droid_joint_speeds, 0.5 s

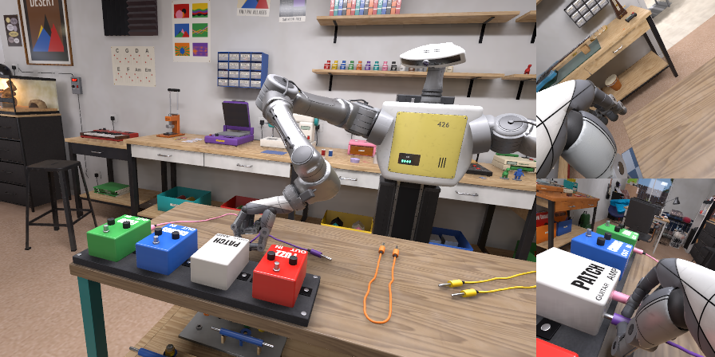R joints 90 60 -105 86 -122 88 -32, 688 -425 38, 34 -19 -92, -4 -98 19, 0, tips 18 41 122, 19 63 123, 7 48 68, -11 46 60. L joints 45 77 -8 127 76 -99 51, 559 377 287, 0 0 -100, -100 0 0, 104, tips 9 10 133, 25 -112 135, 6 -113 135, -11 -113 131. Torso joints 663. Base. Camera 1285 -189 382, -92 -30 -26, -32 95 5

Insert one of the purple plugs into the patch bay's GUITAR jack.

[-0.01, -0.04, 0.01, -0.10, 0.01, -0.03, -0.06, 1.00, 0.000, -0.002, -0.001, 0.001, 0.000, 0.000, 0.000, 0.000, 0.000, 0.000, 0.000, 0.000, 0.00, 0.00, -0.01, -0.01, 0.00, 0.00, 0.00, 0.00, 0.000, 0.000, 0.000, 0.000, 0.000, 0.000, 0.000, 0.000, 0.000, 0.000, 0.000, 0.000, 0.000, -0.001, 0.000, -0.002]
